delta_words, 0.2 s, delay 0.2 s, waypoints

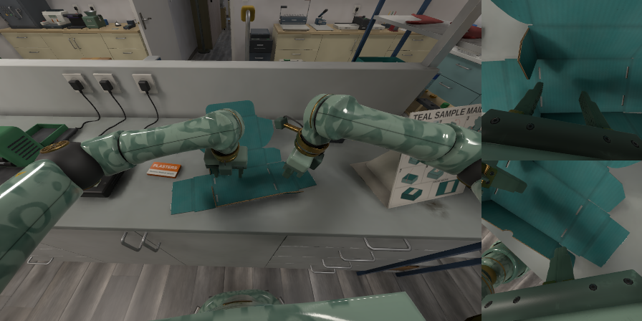R 137 378 283, -15 98 9, 52 0 85, 0. L -40 415 309, -1 98 17, 100 2 -1, 65. Base. Head -5 49. Camera 483, 0 75 66, 100 0 0

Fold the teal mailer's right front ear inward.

R right 36 down 20 near 44 tipaway 1 ccw 25 tipleft 1 open 1 L right 3 down 41 near 1 tipnear 2 ccw 12 tipright 1 open 9 B500500500 E501500
